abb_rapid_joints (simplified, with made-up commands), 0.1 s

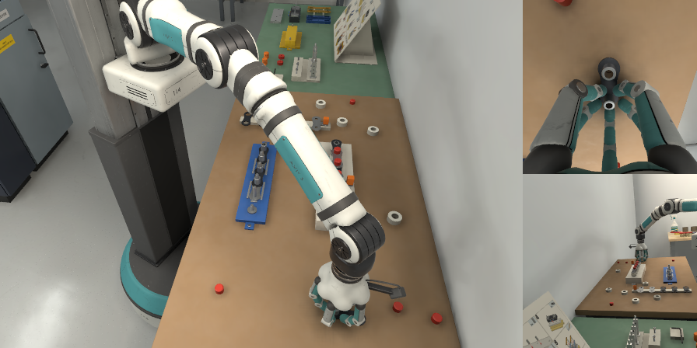R joints 20 78 43 0 59 108, 737 -249 869, 0 0 -100, -62 -78 0, 27, tips 0 -22 146, 21 -7 146, 13 17 147, -13 17 147, -21 -7 146. Torso joints 793. Base. Camera 805 -648 1620, -39 61 -69, 85 53 0
MoveAbsJ [20.2,77.7,43.4,0.0,58.9,108.4], v10, fine, tool0;
g_MoveTo 27.3;
Set_thumb [0.0,-21.7,146.5];
Set_index [20.6,-6.9,146.5];
Set_middle [13.0,17.4,146.5];
Set_ring [-12.7,17.3,146.7];
Set_little [-20.7,-6.7,146.5];
Set_torso [793.1];
Set_base [0.0,0.0,0.0];

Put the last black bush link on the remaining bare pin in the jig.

MoveAbsJ [20.2,77.6,43.5,0.0,58.8,108.4], v10, fine, tool0;
g_MoveTo 22.8;
Set_thumb [0.0,-18.7,146.5];
Set_index [18.2,-5.4,146.5];
Set_middle [11.0,14.9,146.5];
Set_ring [-10.7,14.3,146.8];
Set_little [-18.2,-6.2,146.4];
